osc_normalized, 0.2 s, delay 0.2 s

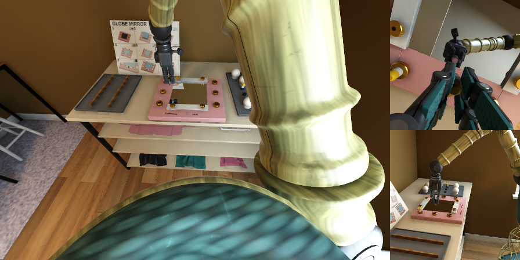R 784 -111 111, 0 0 -100, -97 25 0, 12. Base. Head -19 52. Camera 121 -24 521, 58 -20 -79, -33 -95 0

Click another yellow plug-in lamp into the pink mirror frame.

[0.002, 0.004, -0.011, 0.000, 0.000, 0.000, 1.00, 0.000, 0.000, 0.000, 0.000, 0.000]
